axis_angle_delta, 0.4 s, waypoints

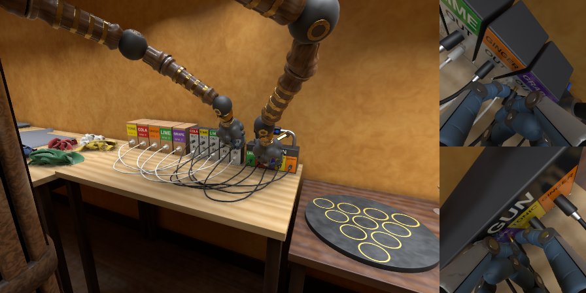R 796 -417 45, 63 1 -78, -78 -1 -63, 0, tips 0 22 145, 15 5 177, 0 -24 104, -14 4 178. L 788 -238 113, 63 2 -78, 78 2 63, 0, tips 0 -23 144, 14 -5 177, 0 24 101, -15 -4 178. Base. Camera -224 -607 429, 87 39 -29, 41 -91 1

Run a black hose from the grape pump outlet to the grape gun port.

right position: 0.9 0.0 0.2; rotation: -0.44 -0.88 -0.20 0.4; thumb: 0.0 0.7 -1.3; index: -1.8 -0.5 -1.1; middle: 0.0 -0.1 0.8; ring: 1.9 -0.5 -1.1
left position: 0.7 0.2 0.2; rotation: -0.27 -0.84 0.47 0.3; thumb: 0.0 -0.8 -1.1; index: -1.7 0.5 -1.0; middle: 0.0 0.1 0.9; ring: 1.7 0.4 -1.0
base: 0.0 0.0 0.0
